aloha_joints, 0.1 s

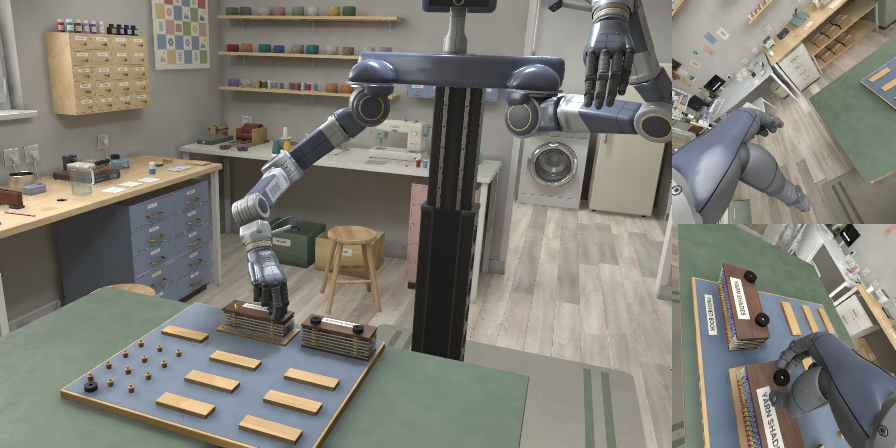R joints 65 51 -87 72 79 -54 -49, 518 -277 911, -1 -1 -100, 68 74 -1, 31, tips 15 24 125, 24 70 125, 6 70 126, -10 41 66, -21 39 60. L joints 60 100 -33 91 80 -115 26, 443 323 1412, 0 0 -100, -100 0 0, 96, tips 15 12 123, 21 -106 124, 4 -106 125, -13 -107 122, -28 -104 102. Torso joints 717. Base. Camera 1597 275 1482, -90 -34 -29, -36 93 3
[1.053, 1.738, -0.569, 1.582, 1.398, -2.010, 0.457, 1.00, 0.015, 0.012, 0.123, 0.021, -0.106, 0.124, 0.004, -0.106, 0.125, -0.013, -0.107, 0.122, -0.028, -0.104, 0.102, 1.142, 0.897, -1.519, 1.264, 1.380, -0.950, -0.858, 0.32, 0.015, 0.024, 0.125, 0.024, 0.070, 0.125, 0.006, 0.070, 0.126, -0.010, 0.041, 0.066, -0.021, 0.039, 0.060, 0.717, 0.000, 0.000, 0.000]

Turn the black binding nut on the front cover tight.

[1.053, 1.738, -0.569, 1.582, 1.399, -2.010, 0.457, 1.00, 0.015, 0.012, 0.123, 0.021, -0.106, 0.124, 0.004, -0.106, 0.125, -0.013, -0.107, 0.122, -0.028, -0.104, 0.102, 0.986, 0.960, -1.426, 1.039, 1.612, -1.171, -1.352, 0.32, 0.015, 0.024, 0.124, 0.024, 0.070, 0.125, 0.006, 0.069, 0.126, -0.010, 0.041, 0.066, -0.021, 0.039, 0.060, 0.717, 0.000, 0.000, 0.000]
